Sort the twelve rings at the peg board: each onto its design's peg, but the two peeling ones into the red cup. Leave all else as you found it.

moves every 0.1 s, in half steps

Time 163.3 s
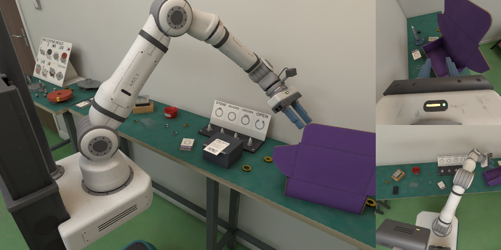C530 R591608438556558441427500431038e486523443

R562568524500472500500
R569576526504478504500
R572580524505484506500
R571582522507486507500
R571584522508488509500
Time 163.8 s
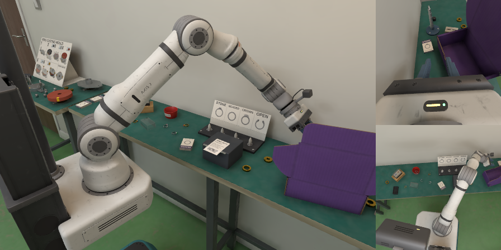C530 R610628444563562453440500420038e500536446

R570582518508488509500
R563576513507486507500
R553564511505486506500
R542550508504486504500
R531540504503488503500
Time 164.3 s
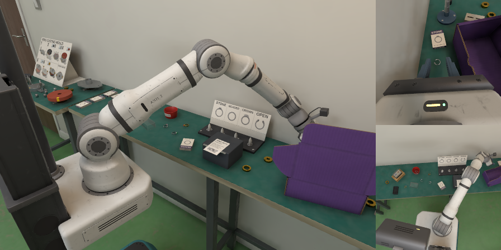C530 R624646447563568464450500413038e513553446

R518526502
R510514502501496501500
R506504500
hold
hold
hold
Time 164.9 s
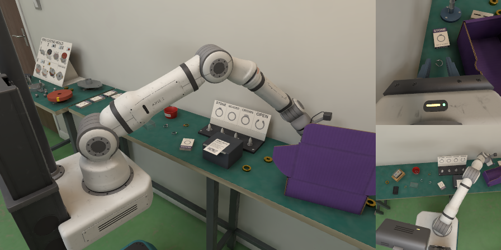C530 R626648447564569466453500412038e515557445

R489484497500504500500
R478468496499508499500
R462452497499512499500
R449444495497514497500
R434434492496516496500
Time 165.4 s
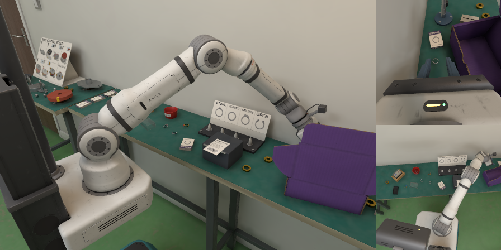C530 R619640446562568460446500416038e510548446

R423428492495516491500
R414428491493516490500
R408430491491516490500
R407434490491518490500
R406436491491520490500
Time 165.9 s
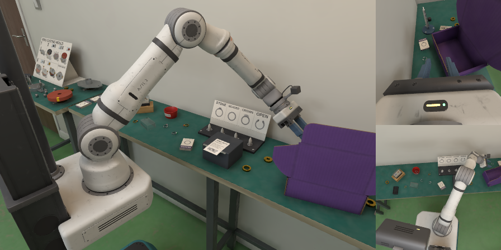C530 R596622445561559447435500424038e494530447

R404440489490524492500
R409444488492530494500
R428460489499534499500
R451476490504536504500
R475492493511538509500
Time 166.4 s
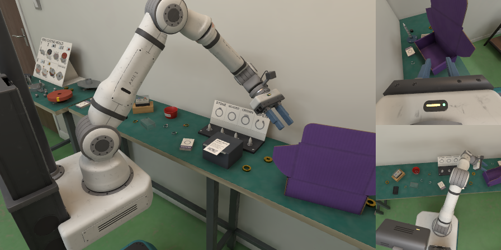C530 R576610442547556431417501444038e483522448

R490502495514536509500
R506512497517534509500
R514518498519532509500
R521520497522530510500
R526522498522530507500
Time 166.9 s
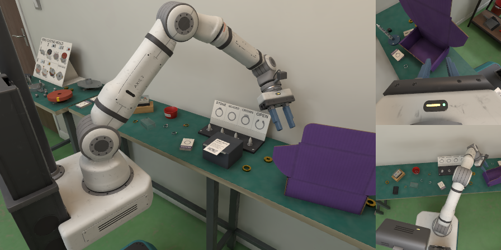C530 R577613442520570432404500471038e491528448

R528524499524530505500
R531528499525528504500
R534528499525528504500
R537528499525528501500
R538530501525528501500
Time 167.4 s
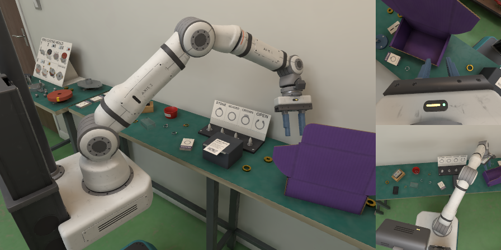C530 R586620442501584446400500498038e503538445

R537530499527528500500
R538532501527528497500
R540532502526526496500
R540534502526526496500
R541534501527526494500
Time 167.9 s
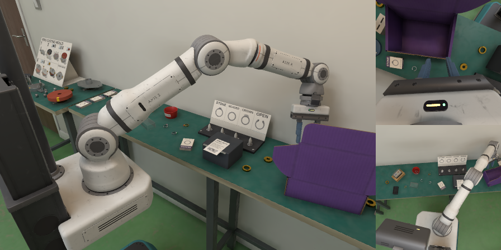C530 R596628442493595469403500523038e513550439

R542534502526526493500
R542534502526528490500
R544536506526528490500
R546534509525526489500
R554534518525526486500
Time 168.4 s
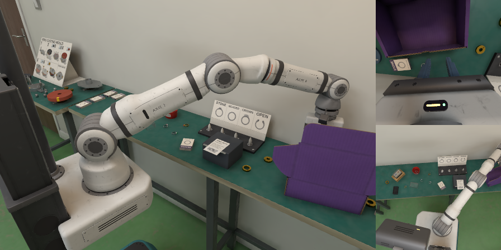C530 R608637443496600493411500546038e520561433

R560534524525526486500
R560534521525526486500
R555532513523526484500
R548526505521524484500
R540522502516520485500
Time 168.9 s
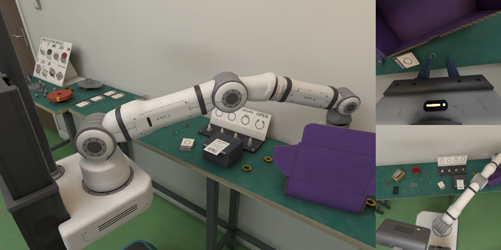C530 R622646447511599513424500565038e525574430

R531520502513514488500
R524516500510512491500
R516510499506508495500
R508506500502504496500
hold
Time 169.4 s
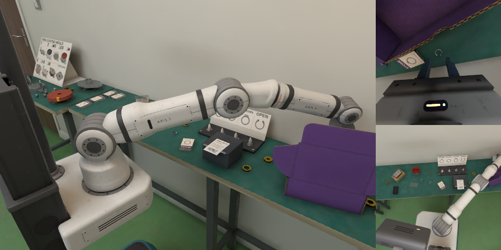C530 R628650447519596519431500572038e526577428

R500500500501500499500
hold
R500500500
R500500500500500500494
R500506503
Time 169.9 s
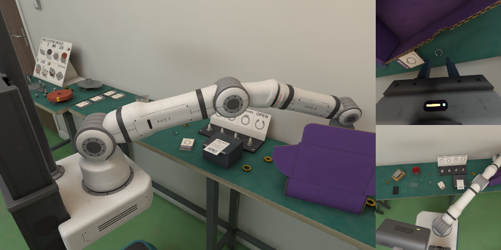C530 R628650447520596519431500572036e526576428

R501514504
R500524506
R501528504
R500526503
R500520500
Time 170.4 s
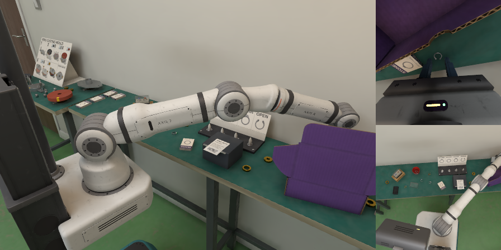C530 R629655448520596519431500572032e526580428

R499514499
R499512499
hold
hold
R496500496
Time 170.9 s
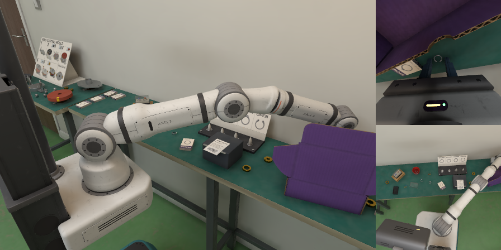C530 R628657448520596519431500572032e526580428

R493496493
hold
R499498499
R500504500
R500506500
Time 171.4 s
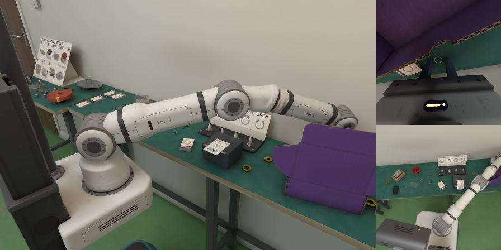C530 R628657447520596519431500572032e526579428

hold
hold
R503500503
R505496506
hold
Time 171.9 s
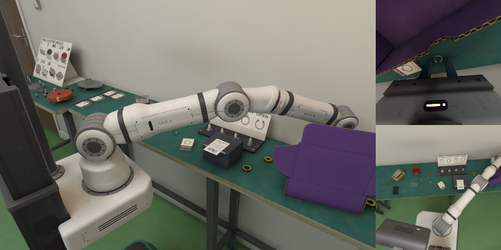C530 R628657448520596519431500572032e526580428

R501498501
R500504500
R500506500
hold
hold
R499504499500500500497
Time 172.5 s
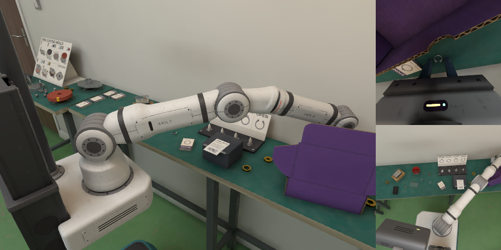C530 R628657448520596519431500572032e527581428

hold
hold
R500504500499500501497
hold
R500504500500500500497
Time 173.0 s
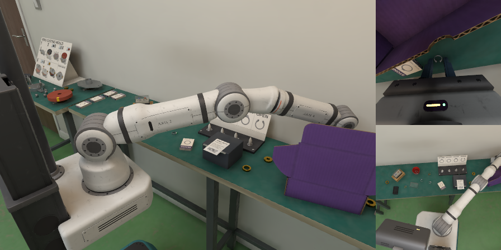C530 R628657448520596519431500572026e527581428

hold
R501504499500500500497
hold
R500504500500500500497
hold
